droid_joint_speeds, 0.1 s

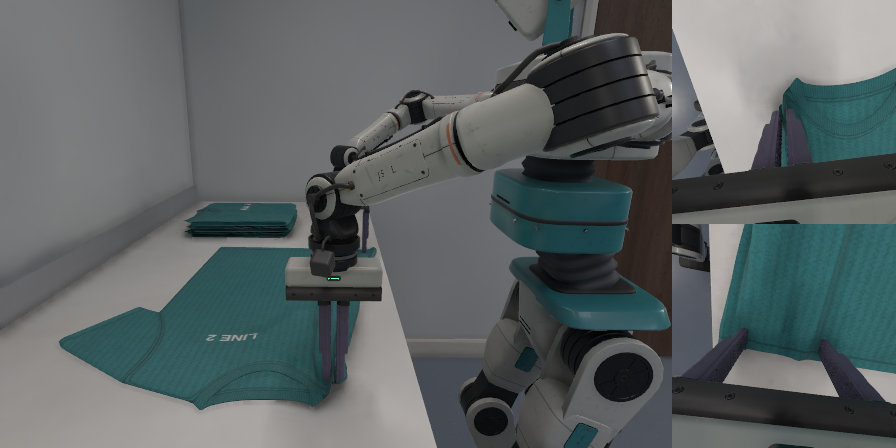R joints 94 49 -119 95 -89 64 -48, 470 -291 16, 0 0 -100, 100 4 0, 104. L joints 95 55 -118 96 90 -67 -47, 464 323 31, 0 0 -100, 100 4 0, 8. Torso joints 376. Base. Camera 432 874 399, 5 -96 -26, -100 -5 1

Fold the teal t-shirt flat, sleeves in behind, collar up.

[-0.01, -0.02, 0.01, -0.03, 0.00, 0.00, -0.01, 0.27, 0.00, 0.00, 0.00, 0.00, 0.00, 0.00, 0.00, 0.93, 0.000, 0.000, 0.000, 0.00]
